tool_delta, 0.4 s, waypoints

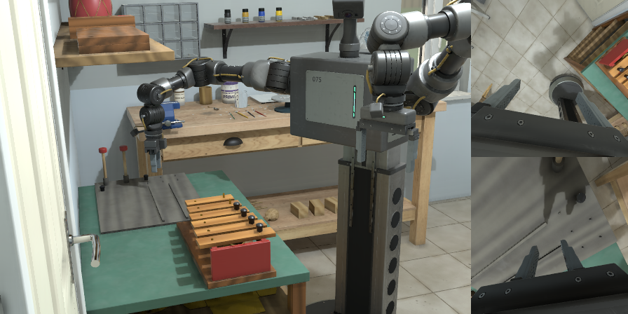R -326 648 2016, 0 100 0, 14 0 99, 44. L 322 376 1164, 0 100 0, -72 0 70, 110. Base. Camera 740, -1 29 96, 100 3 0

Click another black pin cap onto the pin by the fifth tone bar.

R572586527500501510500 L500500500 B500500500
